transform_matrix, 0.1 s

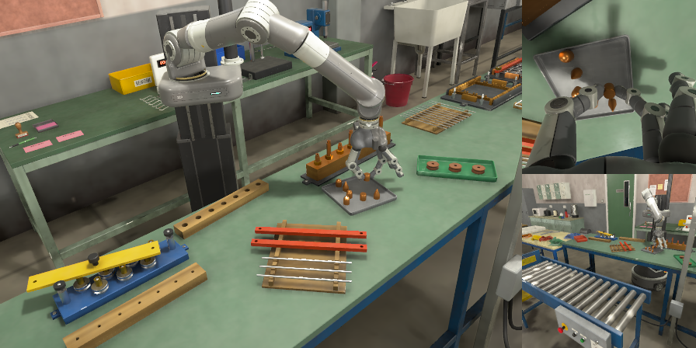R 387 567 64, 0 0 -100, -10 100 0, 13, tips 0 -19 175, 30 104 172, 0 18 178, -30 103 172. Base. Camera 1590 191 801, -87 2 -50, 7 99 -9
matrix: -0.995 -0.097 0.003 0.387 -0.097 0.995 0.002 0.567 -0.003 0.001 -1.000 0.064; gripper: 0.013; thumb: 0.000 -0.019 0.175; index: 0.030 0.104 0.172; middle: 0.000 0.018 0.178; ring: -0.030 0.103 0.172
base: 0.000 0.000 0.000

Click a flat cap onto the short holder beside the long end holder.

matrix: -0.970 -0.243 -0.004 0.350 -0.243 0.970 0.007 0.581 0.002 0.008 -1.000 0.083; gripper: 0.000; thumb: 0.000 0.005 0.164; index: 0.030 0.097 0.175; middle: 0.000 -0.021 0.157; ring: -0.030 0.096 0.175
